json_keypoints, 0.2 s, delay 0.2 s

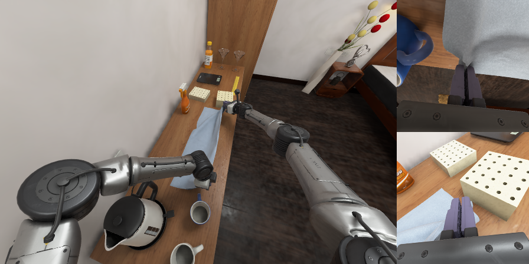R 748 -556 894, 94 4 -35, 5 -100 0, 2. L 367 -164 893, -14 -15 -98, 69 -72 2, 3. Base. Head -30 52. Camera 225 -37 1493, 53 -31 -79, -50 -87 0
{"right": {"points": [635.8, -560.9, 936.0, 747.7, -544.4, 894.5, 748.8, -566.8, 894.5]}, "left": {"points": [383.4, -145.9, 1010.8, 374.8, -172.3, 893.5, 359.3, -156.0, 893.1]}, "base": [0.0, 0.0, 0.000], "head": [-0.523, 0.908]}

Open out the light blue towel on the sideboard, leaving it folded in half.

{"right": {"points": [612.2, -586.9, 902.2, 720.0, -575.0, 849.9, 720.4, -595.0, 849.9]}, "left": {"points": [338.7, -183.9, 961.2, 338.0, -205.5, 842.8, 324.1, -191.1, 841.9]}, "base": [-0.1, 0.0, 0.000]}
